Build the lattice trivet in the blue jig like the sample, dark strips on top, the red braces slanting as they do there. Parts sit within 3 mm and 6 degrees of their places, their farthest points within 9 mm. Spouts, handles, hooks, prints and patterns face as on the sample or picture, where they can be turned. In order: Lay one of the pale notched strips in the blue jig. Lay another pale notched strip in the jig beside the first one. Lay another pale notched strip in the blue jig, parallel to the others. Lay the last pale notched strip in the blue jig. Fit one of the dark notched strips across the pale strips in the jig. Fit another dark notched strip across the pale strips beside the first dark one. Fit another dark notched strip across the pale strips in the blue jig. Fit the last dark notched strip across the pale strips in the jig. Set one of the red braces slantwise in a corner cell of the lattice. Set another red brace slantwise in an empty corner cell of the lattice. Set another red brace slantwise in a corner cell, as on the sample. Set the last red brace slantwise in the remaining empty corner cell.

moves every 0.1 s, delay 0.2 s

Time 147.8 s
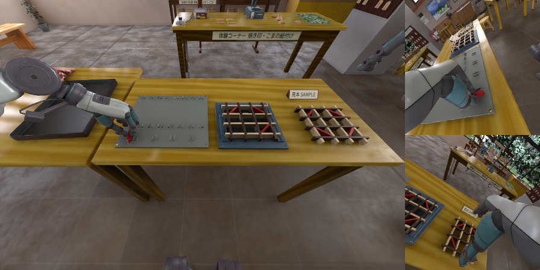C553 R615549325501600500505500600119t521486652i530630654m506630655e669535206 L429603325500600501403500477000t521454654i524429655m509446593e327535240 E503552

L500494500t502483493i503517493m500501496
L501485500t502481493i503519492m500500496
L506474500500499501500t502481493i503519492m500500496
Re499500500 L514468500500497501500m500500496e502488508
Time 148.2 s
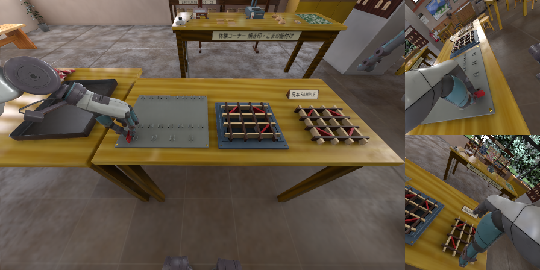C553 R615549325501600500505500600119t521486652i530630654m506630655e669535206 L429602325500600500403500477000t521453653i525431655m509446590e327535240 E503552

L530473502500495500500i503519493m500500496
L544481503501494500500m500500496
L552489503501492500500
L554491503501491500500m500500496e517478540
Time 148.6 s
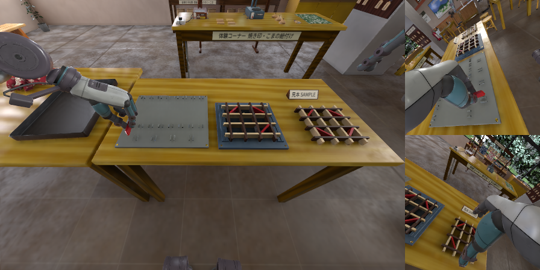C553 R615549325501600500505500600119t521486652i530630654m506630655e669535206 L436591326500600501404500473000t521452653i524431655m509446585e329531244 E503552

L554494502502490500500e522476543
L554495502502490500500e526475545
L555497502502489500500t503481493m500499498e529477547
L555497503502489500500e533476548
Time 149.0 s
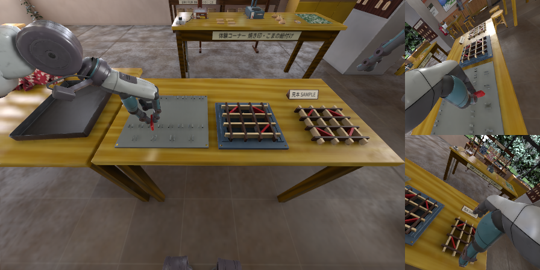C553 R615549325501600500505500600119t521486652i530630654m506630655e669535206 L458587326498600502408499461000t521452653i524431655m509446580e336522261 E503552

L555499503502489500500e538478549
L554499503503489500500e544481549
L554500503503489500500e550484549
L554500503502489500500e553484547
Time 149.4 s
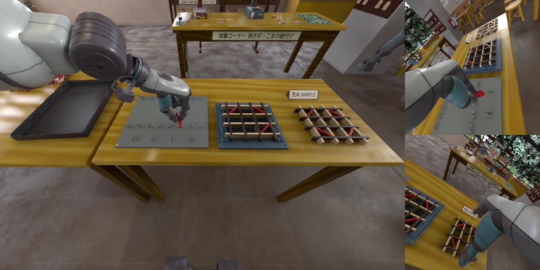C553 R615549325501600500505500600119t521486652i530630654m506630655e669535206 L481586327497600503416499446000t521452653i524431655m509445579e351511282 E503552

L555502503502489500500e557488546
L555503503502489500500e560491543
L554505502502490500500e563494539
L553507503502491500500e563498535
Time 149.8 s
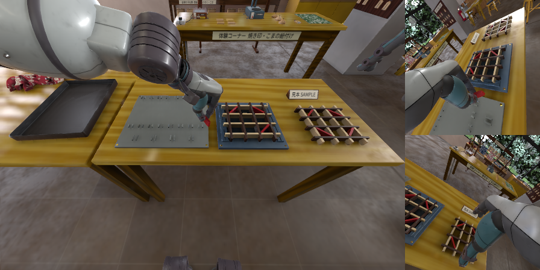C553 R615549325501600500505500600119t521486652i530630654m506630655e669535206 L504586328495600505426500433000t521452653i524431655m509445579e373504302 E503552

L549511502502493501500e559502530
L541514502502495500500e550506523
L525516502501497500500e530510515
L508515501e513509507
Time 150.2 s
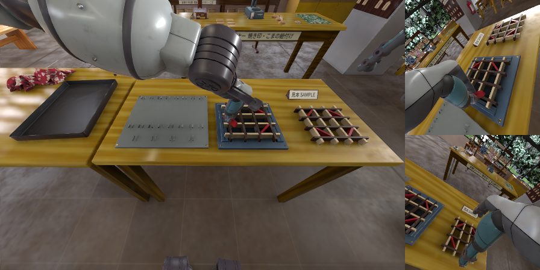C553 R615549325501600500506500600119t521486652i530630654m506630655e669535206 L525589329493600506435501424000t521452653i524431655m509445579e400503317 E503552

L499510500
L499504499
hold
hold
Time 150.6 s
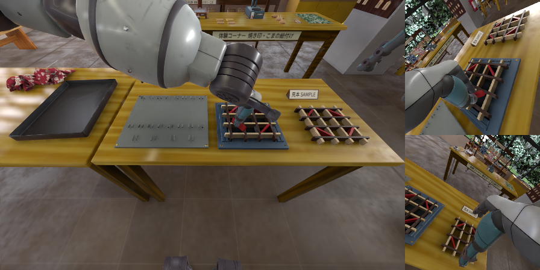C553 R615549325501600500505500600119t521486652i530630654m506630655e669535206 L532594329493600507437501422000t521452653i524431655m509445579e408506321 E503552

L499501500502499499500
L498501500503498498500
L498502500503497497500
L499502500503497497500t504481494m500499500
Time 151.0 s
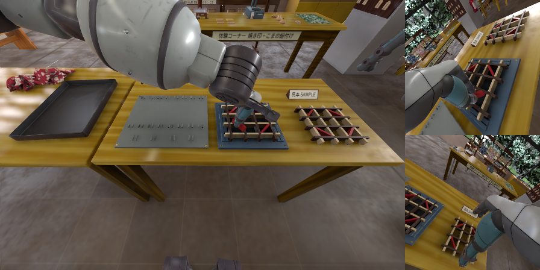C553 R615549325501600500505500600119t521486652i530630654m506630655e669535206 L532595329494599508438502422000t521452653i524431655m509445579e408507321 E503552

L499503499503497497500
L499503499503498498500
L500504499502499499500
L501504499
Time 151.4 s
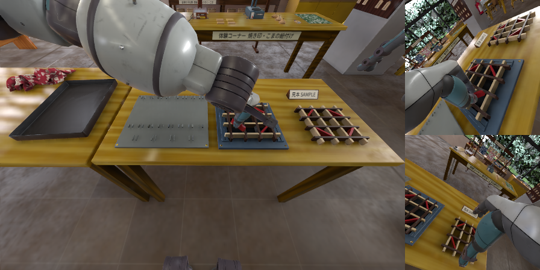C553 R615549325501600500505500600119t521486652i530630654m506630655e669535206 L532595329498599512441509420000t521452653i524431655m509444579e407509321 E503552

L501504499
L501504499499500498500
L499505500496500496500
L497506502494500495500e484510497
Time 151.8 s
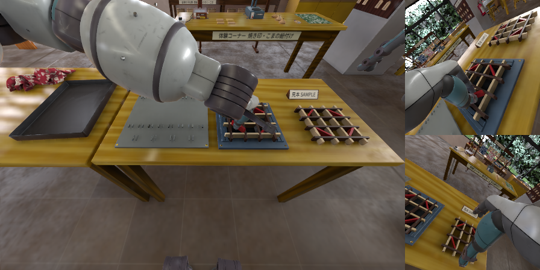C553 R615549325501600500505500600119t521486652i530630654m506630655e669535206 L532597329499599514442511419000t521452653i524431655m509444579e408511322 E503552

L498504502496500496500e489507498
Re500500500 Le495502499
hold
hold
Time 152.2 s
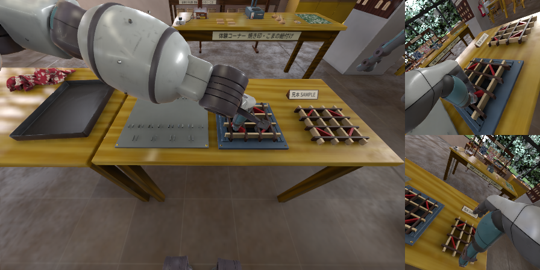C553 R615550325501600500505500600119t521486652i530630654m506630655e669535206 L532600329504600508443509419000t521452653i524431655m509444579e403516321 E503552

hold
L499501500t504483494i503518493
L499503500t504486495i503515494
L500505501t503488496i502513495
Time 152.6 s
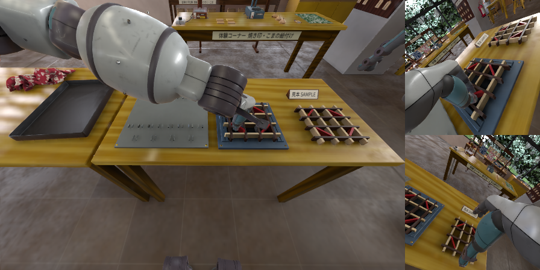C553 R615549325501600500505500600119t521486652i530630654m506630655e669535206 L532599329505600508443509418000t521452653i524431655m509444579e403514321 E503552

L500507501t503490497i502512496
L500508500t503491497i501511497
L499507500i501510497
L499506500t503492498
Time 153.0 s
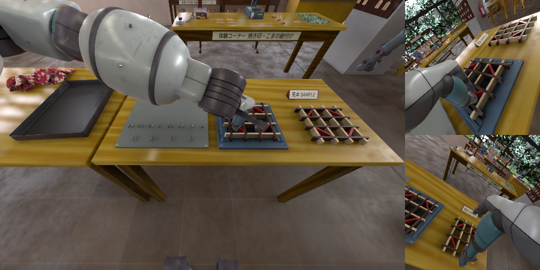C553 R615549325501600500505500600119t521486652i530630654m506630655e669535206 L532600330505600508443509419000t521452653i524431655m509444579e403516321 E503552

L500505500i501509497
hold
Li501508497
hold
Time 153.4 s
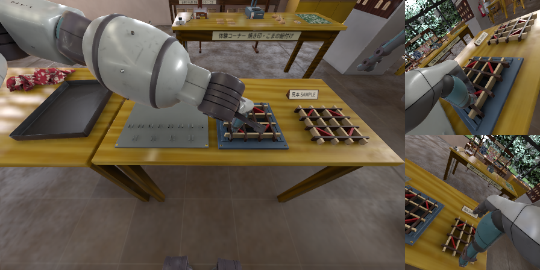C553 R615549325501600500505500600119t521486652i530630654m506630655e669535206 L531602329505600508443509419000t521453653i524431655m509444579e403517322 E503552

hold
Lt502494498i501506498
L500501501t501498500i500502500
Lt500501500i500500501
L500500501i500499500
L500499500t500501500
L500498500t500502500i500499499
L500496500t500504500i499497499
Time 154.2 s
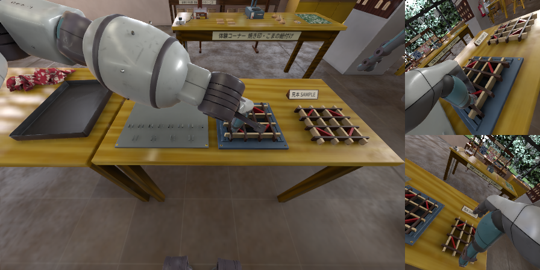C553 R615549325501600500505500600119t521486652i530630654m506630655e669535206 L531602330505600508443509418000t521454653i524429656m509444579e403517322 E503552

L500495500t500504500i499497499
L500496500t500504500i499497500
Lt500503500e500497500
Lt500503500i500499500
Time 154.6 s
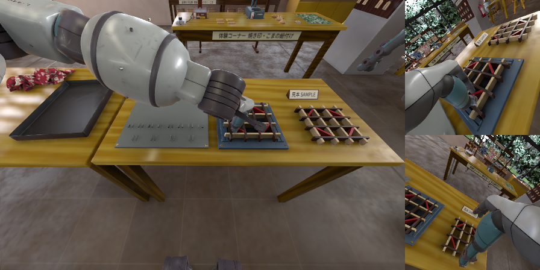C553 R615549325501600500505500600119t521486652i530630654m506630655e669535206 L531601330505600508443509418001t521457653i524427655m509444579e403517321 E503552

hold
hold
Li500500501
L500495500t500503501i500499501m500502514
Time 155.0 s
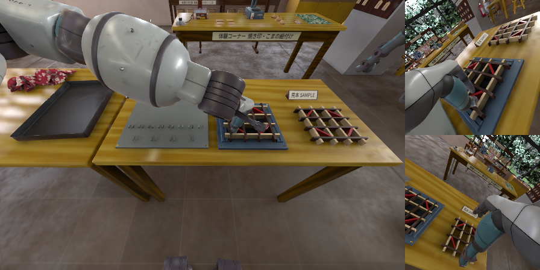C553 R615550325501600500505500600119t521486652i530630654m506630655e669535206 L531601330505600508443509418003t521458653i524426655m509444579e403517322 E503552

L500487500
L500480499e496485496
L500479499t500499500e498482495
L501483500
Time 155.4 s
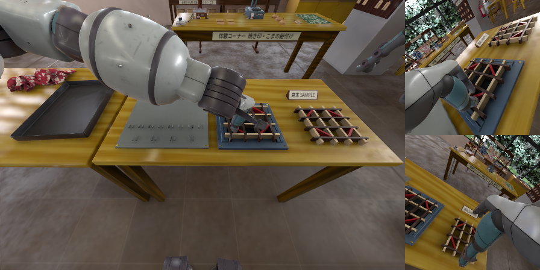C553 R615550325501600500505500600119t521486652i530630654m506630655e669535206 L531599330505600508443509418004t521460654i524425655m509446590e402515321 E503552

L501491500499500500500
hold
hold
hold
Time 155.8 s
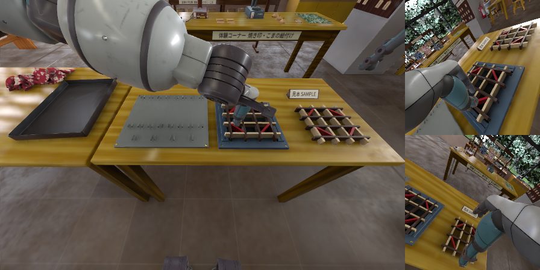C553 R615548325501600500505500600119t521486652i530630654m506630655e669535206 L531590329505600508443509418004t521459654i524425655m509446592e402508319 E503552

L499492501500501500500t500502500i500498500
L497483502500504500500t500506500i499494500
L490471504499507501500t500509500i499491500e481480486
L482464506498510502500t500510500i498490500e472477480
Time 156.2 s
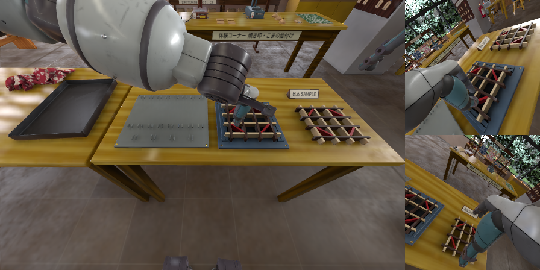C553 R615548325501600500505500600119t521486652i530630654m506630655e669535206 L531590329505600507442509419004t521460654i524424655m509446592e401508319 E503552

L474460509497513502500t500511499i498490499e463478474
L468463511496514502500t500511499i499490499e459485472
L465467513497514502500t500511500i499489500e462492473
L465474513497512502500t500511500i499489500e464499476
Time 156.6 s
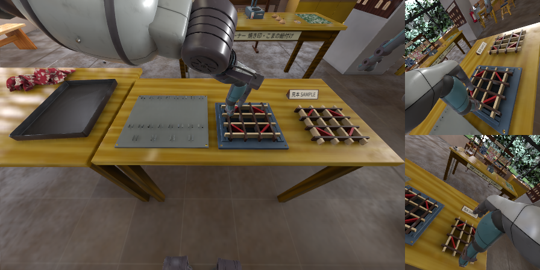C553 R615549325501600500505500600119t521486652i530630654m506630655e669535206 L524577332503600505431505428022t521471653i522413655m509446593e390500311 E503552

L471483510498508502500t500509500i500491500e473502482
L479491507498505501500e483503488
L489497504
hold
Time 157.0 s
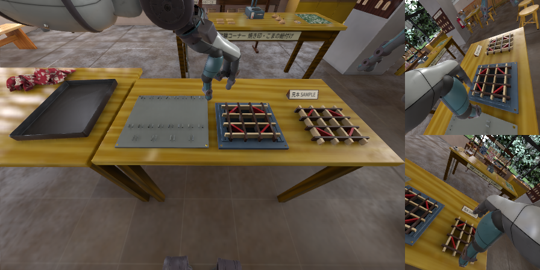C553 R615549325501600500505500600119t521486652i530630654m506630655e669535206 L511565337501600501420501440042t521485653i521399655m509446593e376499301 E503552

hold
hold
hold
hold
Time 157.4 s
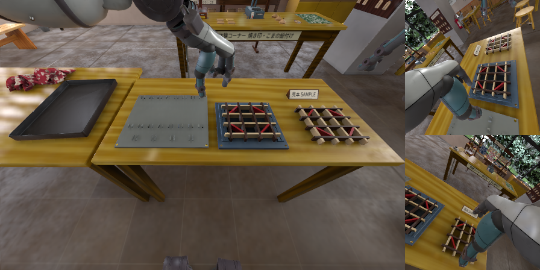C553 R615549325501600500505500600119t521486652i530630654m506630655e669535206 L508564338500600500419500442045t521487653i522397655m509446593e373499300 E503552

hold
hold
hold
hold
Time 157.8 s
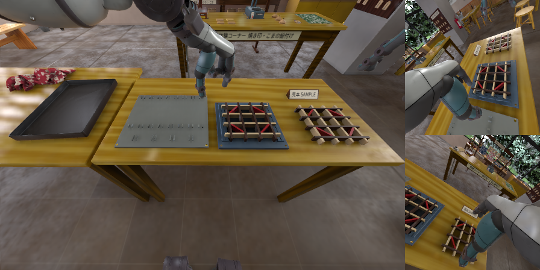C553 R615549325501600500505500600119t521486652i530630654m506630655e669535206 L508564338500600500419500442045t521487653i522397655m509446593e373499300 E503552

hold
hold
hold
hold
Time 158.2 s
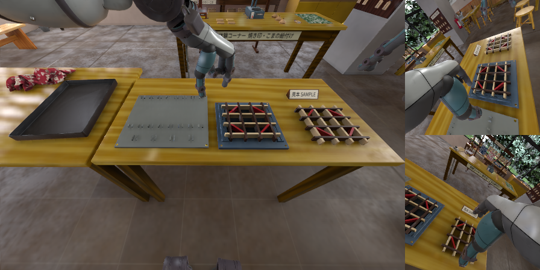C553 R615549325501600500505500600119t521486652i530630654m506630655e669535206 L508564338500600500419500442045t521487653i522397655m509446593e373499300 E503552

done
